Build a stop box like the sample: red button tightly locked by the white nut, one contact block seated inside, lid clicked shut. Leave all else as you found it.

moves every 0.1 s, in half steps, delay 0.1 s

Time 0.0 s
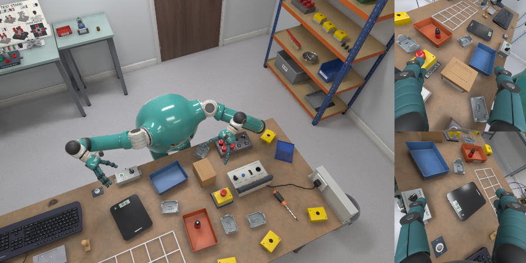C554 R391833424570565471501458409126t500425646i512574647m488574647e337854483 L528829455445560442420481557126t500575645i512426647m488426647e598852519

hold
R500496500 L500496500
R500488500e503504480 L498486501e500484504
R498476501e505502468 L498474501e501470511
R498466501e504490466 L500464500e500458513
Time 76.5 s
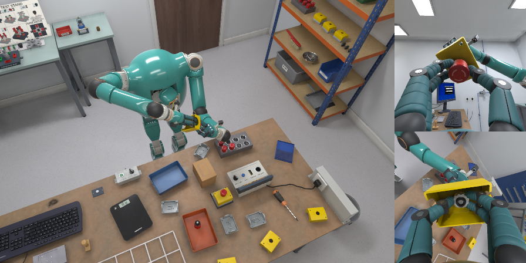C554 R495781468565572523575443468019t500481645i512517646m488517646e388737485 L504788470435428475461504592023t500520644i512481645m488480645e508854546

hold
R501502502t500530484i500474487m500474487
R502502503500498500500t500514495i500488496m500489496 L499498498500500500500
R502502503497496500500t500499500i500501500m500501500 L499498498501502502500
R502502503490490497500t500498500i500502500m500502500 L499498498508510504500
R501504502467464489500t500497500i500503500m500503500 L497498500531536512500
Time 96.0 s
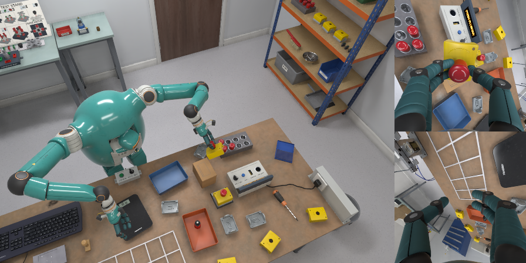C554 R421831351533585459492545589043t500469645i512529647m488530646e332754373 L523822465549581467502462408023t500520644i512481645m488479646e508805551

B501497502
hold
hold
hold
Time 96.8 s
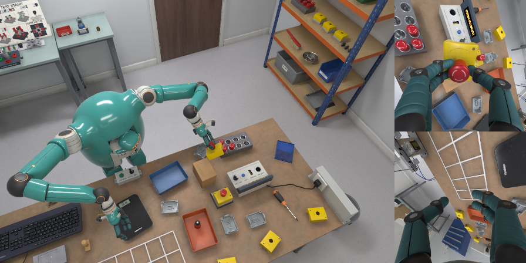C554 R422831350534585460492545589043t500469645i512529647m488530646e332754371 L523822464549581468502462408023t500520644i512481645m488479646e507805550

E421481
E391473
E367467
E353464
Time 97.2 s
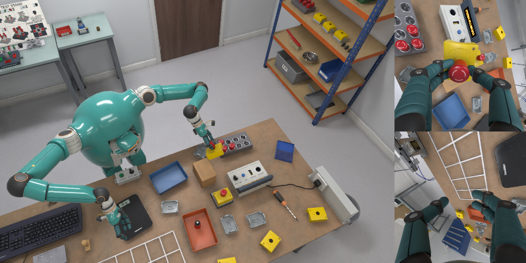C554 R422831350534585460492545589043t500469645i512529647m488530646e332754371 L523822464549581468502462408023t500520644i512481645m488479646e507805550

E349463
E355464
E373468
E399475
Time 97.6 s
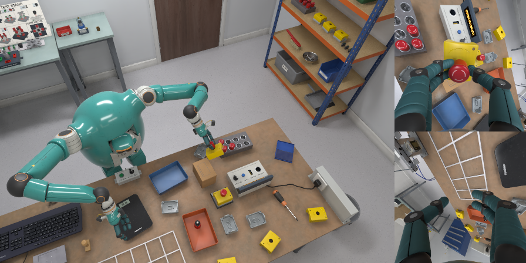C554 R422831350534585460492545589043t500469645i512529647m488530646e332754371 L523822464549581468502462408023t500520644i512481645m488479646e507805550

E432483
hold
hold
hold
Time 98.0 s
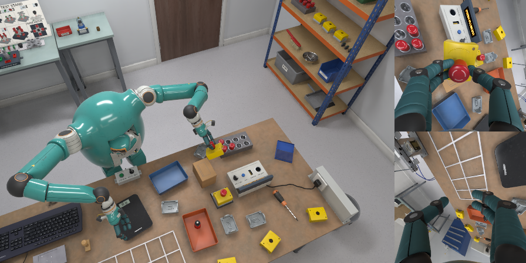C554 R422831350534585460492545589043t500469645i512529647m488530646e332754371 L523822464549581468502462408023t500520644i512481645m488479646e507805550

hold
hold
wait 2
R480510487512504502500
R455522471524506505500
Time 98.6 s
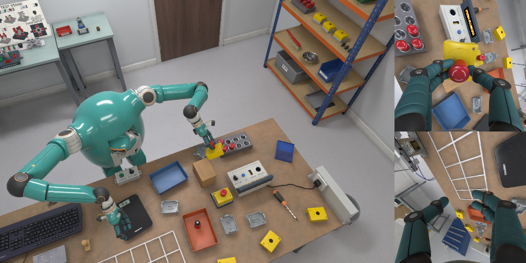C554 R421831350533586460492544589043t500469645i512529647m488530646e332754371 L523822464549581468502462408023t500520644i512481645m488479646e507805550

R431536456536508509500
R414542447544510511500
R406544443544510511500
R406540445540508511500
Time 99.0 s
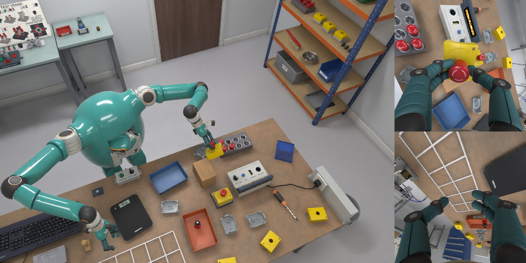C554 R405839340525596484497517599043t500469645i512529647m488530646e323759371 L523822464549581468502462408023t500520644i512481645m488479646e507805550

R402538447534504511500
R400534449528500511500e492518496
R396528451520496511500e492514498
R397524455512492512500e492514500
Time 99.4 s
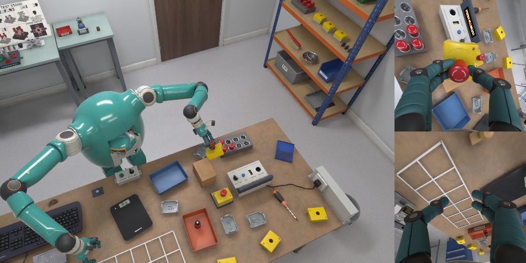C554 R383847330517598508499492600043t500469645i512529647m488530646e319764371 L523822464549581468502462408023t500520644i512481645m488479646e507805550

R393522457504488514500
R395512457496486514500
R391512461490486516500
R395514465488486516500
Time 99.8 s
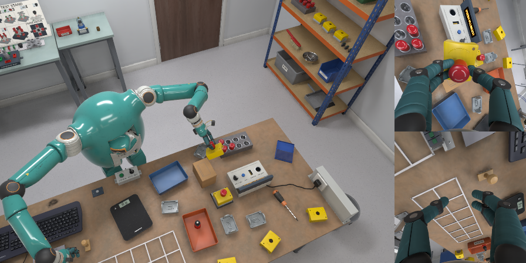C554 R360851320507599511491489599043t500469645i512529647m488530646e316767371 L523822464549581468502462408023t500520644i512481645m488479646e507805550

R419532472490488512500
R449548482492490508500
R476550491
R492540496
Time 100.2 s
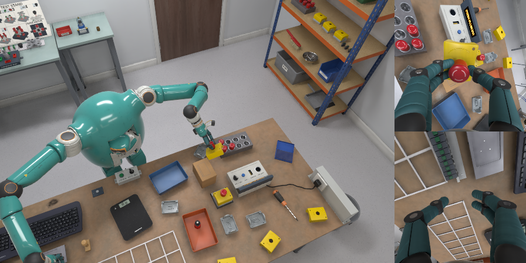C554 R345859315498600506483494598043t500469645i512529647m488530646e312770372 L523822464549581468502462408023t500520644i512481645m488479646e507805550

R500524500498500500500
hold
R500502500
hold
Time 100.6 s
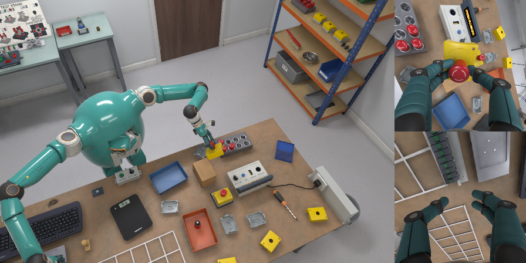C554 R344863315498600505483495598043t500469645i512529647m488530646e313771371 L523822464549581468502462408023t500520644i512481645m488479646e507805550

hold
hold
R492514488500502500500
R481530479
R479544477498502502500
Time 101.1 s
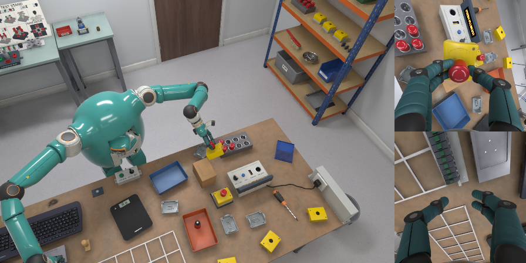C554 R344864314498600505484495599043t500469645i512529647m488530646e313772371 L523822464549581468502462408023t500520644i512481645m488479646e507805550

R483548478
R490544488
R496532496
R500518500
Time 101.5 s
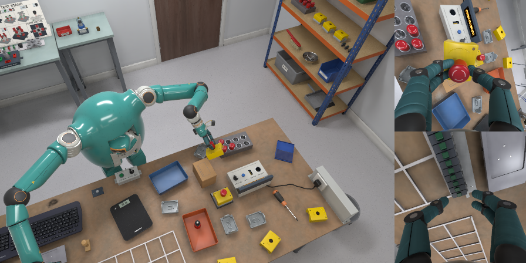C554 R340874310498600504485495599043t500469645i512529647m488530646e318777368 L523822464549581468502462408023t500520644i512481645m488479646e507805550

R500506500
hold
hold
hold
R500502500500502500500
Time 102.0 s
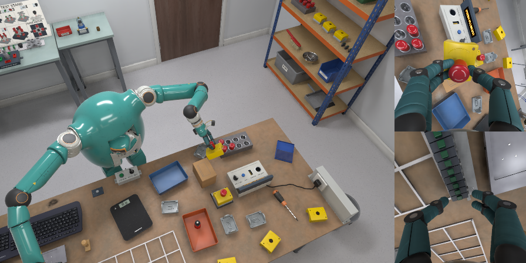C554 R340876310498600504485496599043t500469645i512529647m488530646e318778367 L523822464549581468502462408023t500520644i512481645m488479646e507805550

R500504502t500505499i500496499m500496500
R500504502t500502500i500498500m500498500
Rt500507499i500494499m500495499
Rt500499501i500500501m500500501
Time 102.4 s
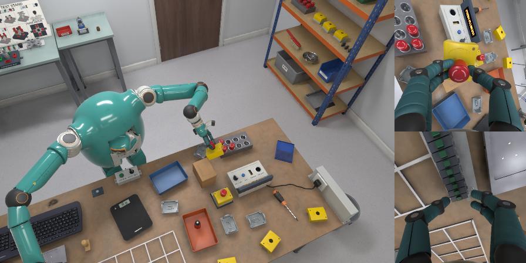C554 R340877310498600504485496599038t500472645i512527646m488527646e318779367 L523822464549581468502462408023t500520644i512481645m488479646e507805550

hold
Rt500502501i500497501m500498501
Rt500505500i500495500m500495500
Ri500494500m500494500
Rt500505500i500494500m500494500
